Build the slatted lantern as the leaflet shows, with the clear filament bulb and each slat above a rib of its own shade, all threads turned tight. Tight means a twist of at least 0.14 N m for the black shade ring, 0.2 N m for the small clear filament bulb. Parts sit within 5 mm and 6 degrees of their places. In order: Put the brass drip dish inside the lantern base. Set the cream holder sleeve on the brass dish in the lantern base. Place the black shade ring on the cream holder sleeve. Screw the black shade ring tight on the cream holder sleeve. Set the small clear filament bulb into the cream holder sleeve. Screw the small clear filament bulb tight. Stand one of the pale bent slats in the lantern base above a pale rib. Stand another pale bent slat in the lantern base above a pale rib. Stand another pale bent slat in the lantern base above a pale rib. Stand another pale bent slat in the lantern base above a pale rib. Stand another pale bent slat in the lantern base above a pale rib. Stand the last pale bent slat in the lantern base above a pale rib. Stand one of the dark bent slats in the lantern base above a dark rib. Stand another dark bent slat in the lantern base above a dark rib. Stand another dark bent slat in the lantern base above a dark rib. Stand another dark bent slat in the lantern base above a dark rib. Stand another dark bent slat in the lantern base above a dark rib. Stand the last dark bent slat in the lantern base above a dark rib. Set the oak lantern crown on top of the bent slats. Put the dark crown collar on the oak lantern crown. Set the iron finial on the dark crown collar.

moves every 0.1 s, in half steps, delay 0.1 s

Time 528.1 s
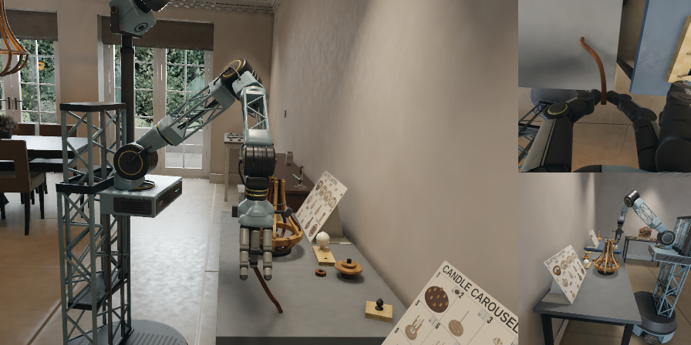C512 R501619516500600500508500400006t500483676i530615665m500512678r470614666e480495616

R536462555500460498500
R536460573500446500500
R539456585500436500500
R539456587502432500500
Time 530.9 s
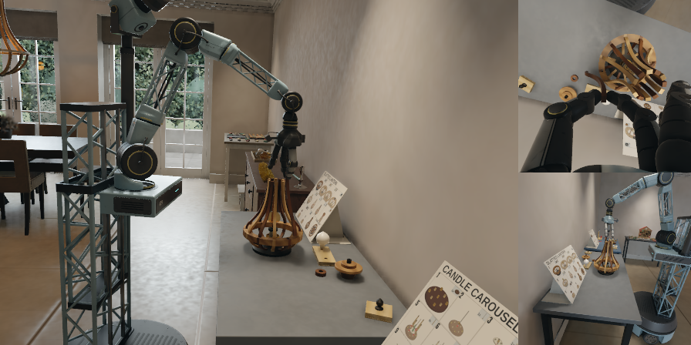C512 R528581647500600499464501593006t500483676i530615665m500512678r470614666e426458645

R493512530500482500500
R495510518
R496506508
R498504502
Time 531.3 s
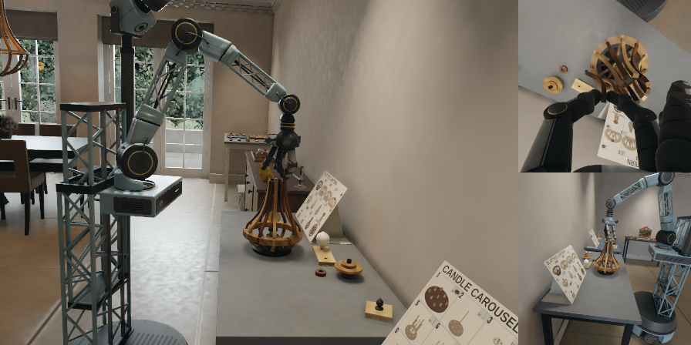C512 R527584654500600499450501586006t500483676i530615665m500512678r470614666e426458646

hold
hold
hold
R498502504500500502500t500505498m500493497
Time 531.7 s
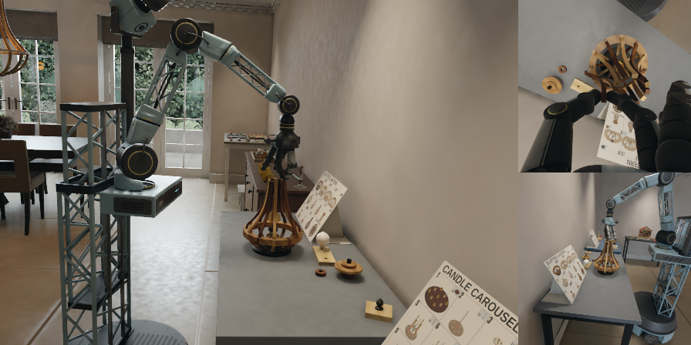C512 R526584655500600499450501587006t500483676i530615665m500512678r470614666e426458646

R496504508500500506500t500510496i500501499m500486494r500497502e508506514
R496508514498498508500t500512495i500498501m500482492r500494504
R495512518496498510500t500512495i500496502r500492505
R492512516496498510500t500512495i500498502m500482492r500492505
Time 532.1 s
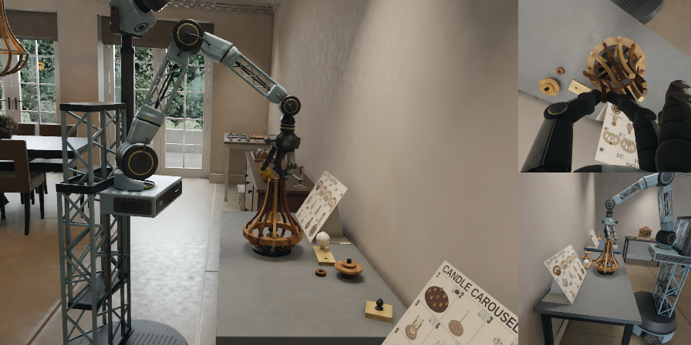C512 R526585656497600499449499586004t500484675i530612667m500511678r470612667e428459649

R492512514498500508500i500501500r500492505
R494510510498500504500i500501499r500493504
R496508508
hold
